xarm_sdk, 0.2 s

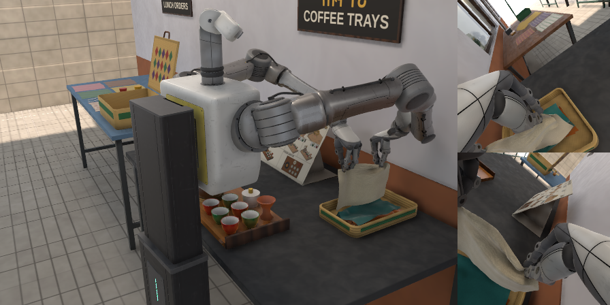R 718 -66 174, 1 -1 -100, 7 100 0, 0, tips 17 42 135, 26 55 136, 6 55 136, -11 46 60. L 546 -55 198, 0 0 -100, 8 100 0, 0, tips 18 -45 134, 26 -57 136, 6 -55 134, -11 -46 60. Base. Camera -579 -1065 828, 50 79 -36, 83 -55 -4
right.set_servo_cartesian([717.8, -66.1, 173.9, -179.8, 0.6, 175.8])
right.set_gripper_position(0)
right.move_thumb(17.0, 41.8, 135.3)
right.move_index(26.2, 55.0, 135.8)
right.move_middle(6.2, 55.1, 136.3)
right.move_ring(-10.7, 46.2, 60.0)
left.set_servo_cartesian([546.1, -54.9, 197.7, -179.9, 0.1, 175.7])
left.set_gripper_position(0)
left.move_thumb(17.6, -44.8, 133.9)
left.move_index(25.6, -56.8, 135.7)
left.move_middle(6.3, -54.8, 134.4)
left.move_ring(-10.7, -46.4, 59.9)
base.move(0.0, 0.0, 0.0)

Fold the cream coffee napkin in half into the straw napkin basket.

right.set_servo_cartesian([716.3, -79.8, 163.2, -179.7, 0.7, 175.8])
right.move_thumb(19.9, 65.0, 126.1)
right.move_index(22.5, 43.2, 130.9)
right.move_middle(6.1, 44.0, 130.0)
right.move_ring(-10.7, 45.4, 60.6)
left.set_servo_cartesian([543.0, -68.5, 187.0, -179.9, 0.2, 175.7])
left.move_thumb(19.1, -62.0, 126.2)
left.move_index(23.0, -46.2, 131.4)
left.move_middle(5.6, -47.6, 130.1)
left.move_ring(-10.7, -45.6, 60.4)
base.move(0.1, 0.0, 0.0)
